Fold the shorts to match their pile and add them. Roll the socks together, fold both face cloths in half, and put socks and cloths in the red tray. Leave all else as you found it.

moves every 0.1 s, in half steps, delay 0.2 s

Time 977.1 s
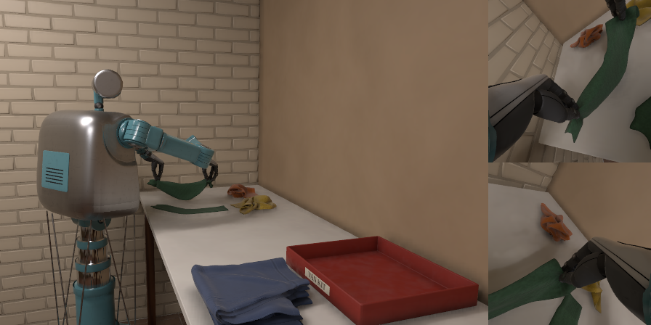C509 R455606772501600500586500550000t515536625i522550625m505549625e453564688 L384606785500600500436500423000t516462626i521449626m505452626e298559787

hold
hold
hold
hold
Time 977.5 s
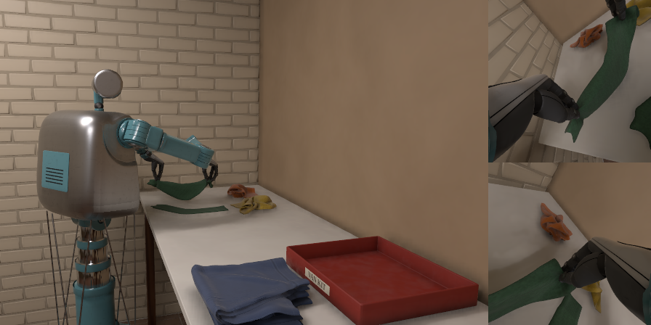C509 R455606772501600500586500550000t515536625i522550625m505549625e453564688 L384606785500600500436500423000t516462626i521449626m505452626e298559787

hold
hold
hold
hold
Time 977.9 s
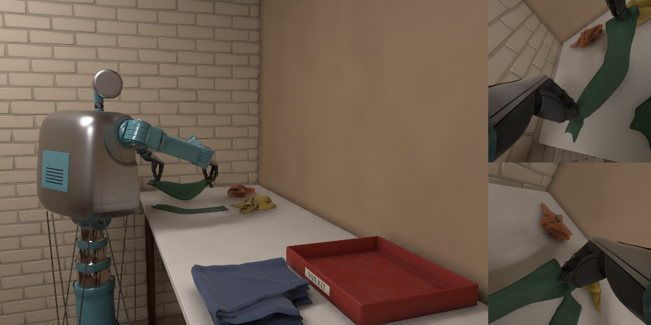C509 R455606772501600500586500550000t515536625i522550625m505549625e453564688 L384606785500600500436500423000t516462626i521449626m505452626e298559787

R506496483 L505496481
R511492466500498500500 L512492460500498500500
R514492456500498502500 L515490451
R514494456 L515492451500498500500
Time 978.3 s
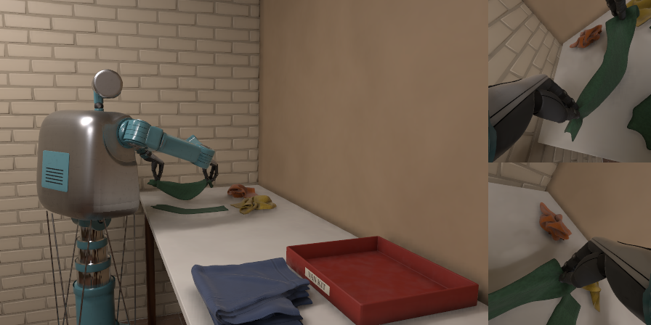C509 R456605768501600500586499551000t516536625i522550625m505549625e455564685 L385605781500600500437500423000t516462626i521449626m505452626e300560787

R512494460500498500500 L513494454
R512494460e523492462 L511496454500498500500e536500495
R512496458498498500500 L511496454
R512496458 L511494454500498500500
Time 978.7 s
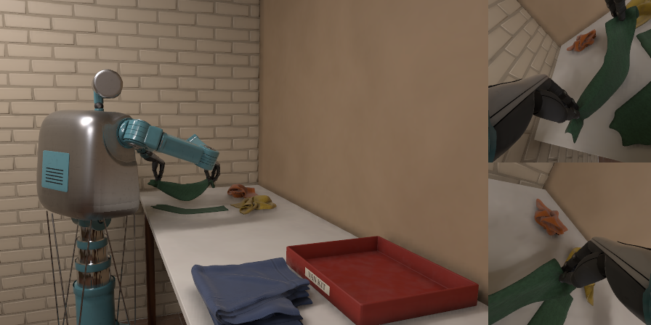C509 R459604759501600500585499552000t516536625i522550625m505549625e460564676 L388604771500600500438500422000t516462626i521449626m505452626e307561786

R512498458500498502500 L509496454
R512498460 L510498456
R512496460500498500500 L509498454500498500500
R510498458498498500500 L507498454
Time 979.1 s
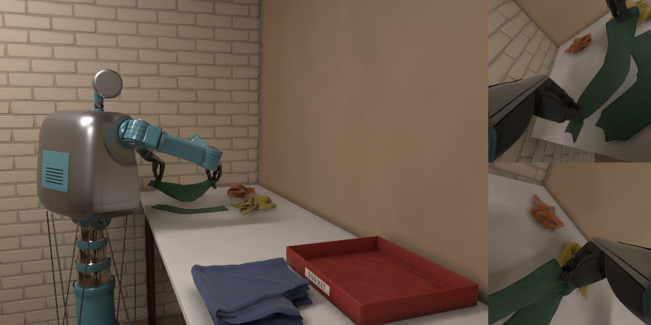C509 R462603749500600500585500553000t516536625i522550625m505549625e464563667 L391603760500600500439500421000t516462626i521449626m505452626e315562784

R510500458 L508498456
R510498460500498500500 L506500457500498502500
R510498460 L505500455e538502484
R508500458 L505500455500498500500e539492488
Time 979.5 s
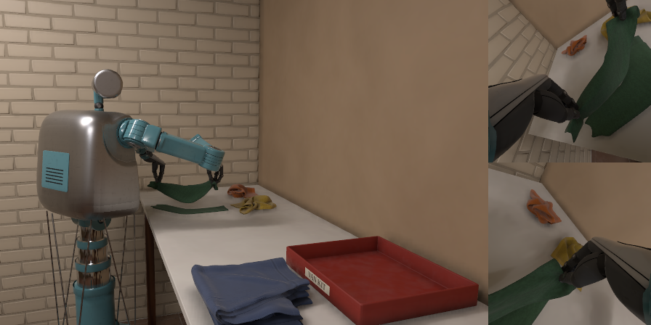C509 R464602740500600500584500554000t516536625i522550625m505549625e466562658 L392603751500600500440500420000t516462626i521449626m505452626e323564780

R505502455498498502500 L503500453e541482488
R503502451 L501500449e541478488
R496502446500500500500 L496502446e542478486
R492504447 L492504447e540482484
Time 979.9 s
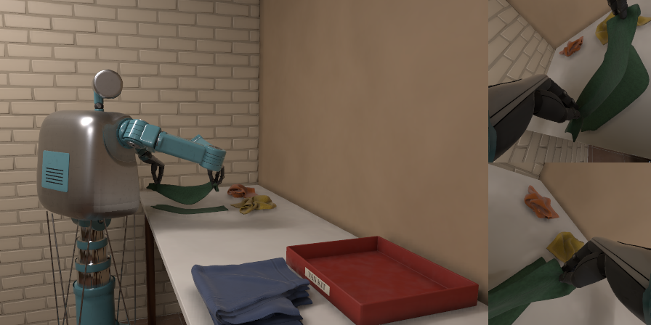C509 R465603732499600499583501555000t516536625i522550625m505549625e468560648 L393603742500600500440500420000t516462626i521449626m505452626e331561778

R492508459 L492508461e530486485
R494512477 L494512477e517490491
R497526494 L497526494e506488499
R501536508 L501536508e499486506
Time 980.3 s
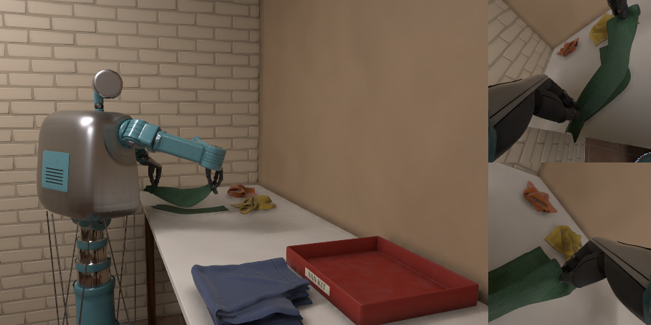C509 R464604723500600500584500555000t516536625i522550625m505549625e468559640 L391604733500600500440500420000t516462626i521449626m505452626e338558775

R504534526 L504532526e486488514
R506526538 L506524540
R506522544 L505522546
R506524544 L505526544
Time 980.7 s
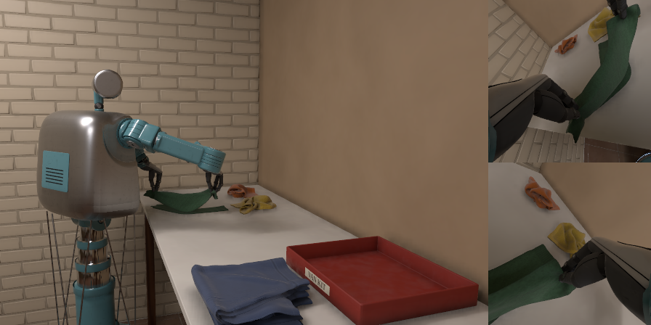C509 R464611728499600499584501555000t516536625i522550625m505549625e467563644 L392611739500600500440500420000t516462626i521449626m505452626e335556777

R506528540 L506530538
R505532534 L505532534
R504538528 L504536530
R502540526e491512524 L504538526
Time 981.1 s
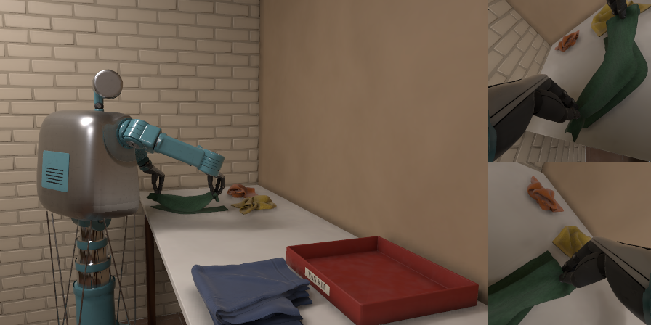C509 R466618736499600499584501555000t516536625i522550625m505549625e465567651 L393618747500600500440500420000t516462626i521449626m505452626e330558780

R503540522 L503540522
R503540520 L501542520
R502544516 L502544516
R502540514 L502542512
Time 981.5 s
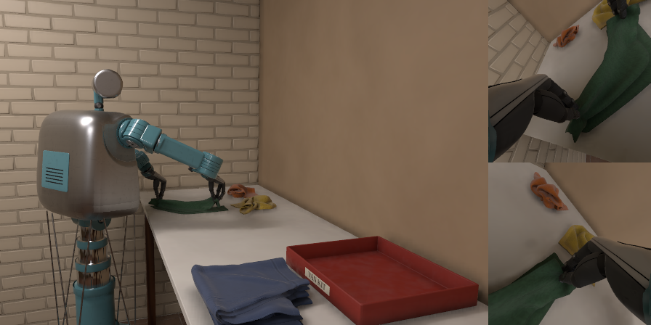C509 R466626741499600499584501555000t516536625i522550625m505549625e463570656 L394625751500600500440500420000t516462626i521449626m505452626e327561780

R501526506 L501526508
hold
hold
hold
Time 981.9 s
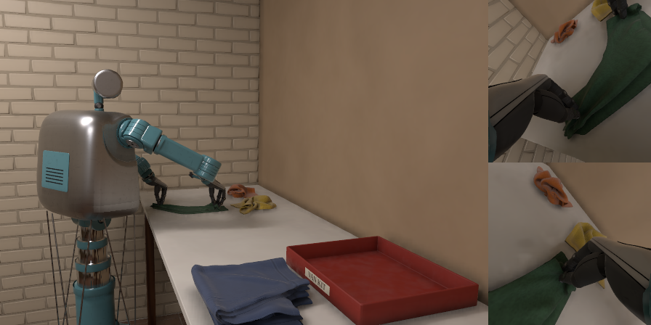C509 R466631742499600500584501555000t516536625i522550625m505549625e462573658 L394631753500600500440500420000t516462626i521449626m505452626e326564779

hold
hold
R500500500 L500498498
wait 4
R500504500t503530487i497483492m499494496 L500504500t502470486i498517492m500508495
R500506500t501512494i499501499m499507499 L500506500t501489494i500500498m499493499
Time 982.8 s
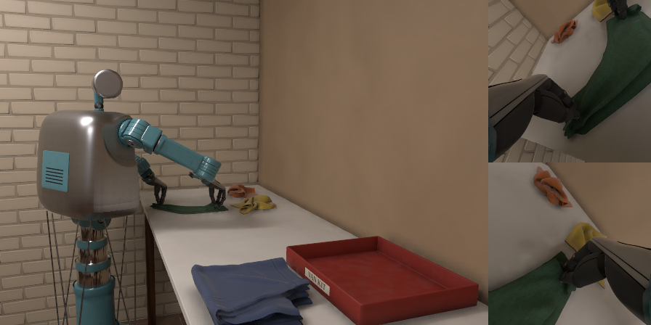C509 R466631742499600500584501555000t516536625i522550625m505549625e462573657 L394631752500600500440500420000t516462626i521449626m505452626e326564779

R500508500t500491499i500518501m499517501 L500508502t499514499i500482500m499476500
R500506500502498498500t500482500i500522501m500521501 L500508502t499522499i499477500m500476500
R500504500t500477500i499521499m500517500 Lt499526501i499480500
R500502500500500500500t500487500i499513499m500512500 Lt500514500i500487500m500489500
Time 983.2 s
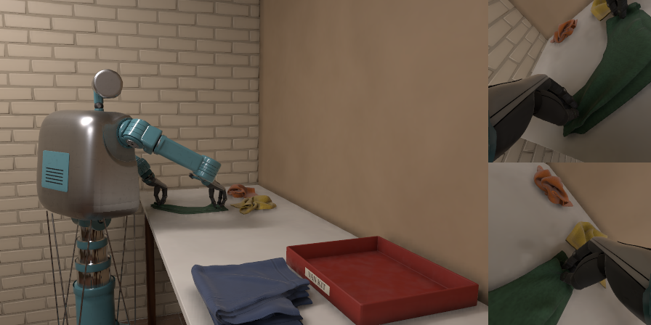C509 R466633742500600500583500556026t515526624i522567626m504567625e461573657 L394633753500600500440500420029t515475624i521431626m504431625e326565779

Ri499506499 Lt500505500
Ri500502500 Li500498500
Rt500501500
hold
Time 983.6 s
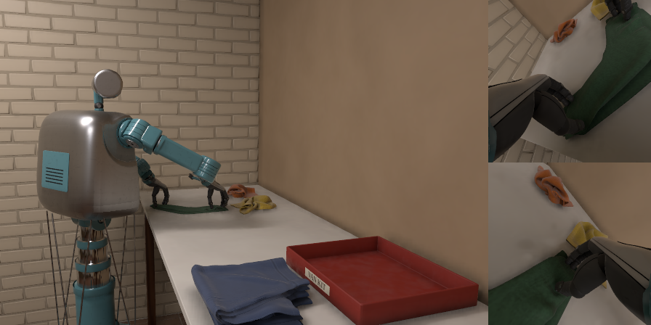C509 R466633742500600500583500555043t515518624i521575625m504575625e461574657 L394633753500600500440500420046t515484624i521423626m504423626e326565779

hold
R499470494 L496474501500510500500
R498440488 L494452503500522500500
R498432486 L493448505500526498500
R498444484 L491456505500528498500
R499454482500498500500e514474484 L491466505500530500500
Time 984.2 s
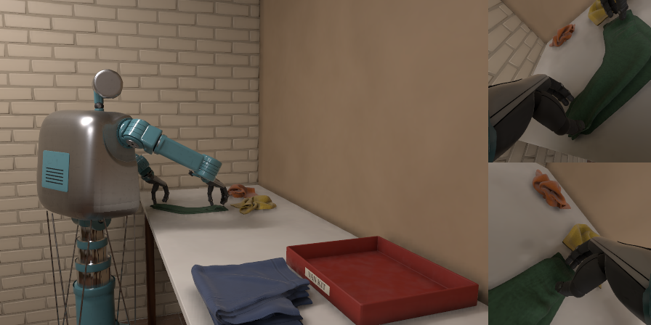C509 R466625741500600500583500555042t516518624i521575625m504575625e464570655 L393626753500600500433500426046t515484624i521423626m504423626e322560782

R501460480500496500500 L493474505500532500500
R501464478 L493478505500532500500e470464517
R501464478500496500500 L491480505500534500500
R502464475500496500500 L491480507498534500500
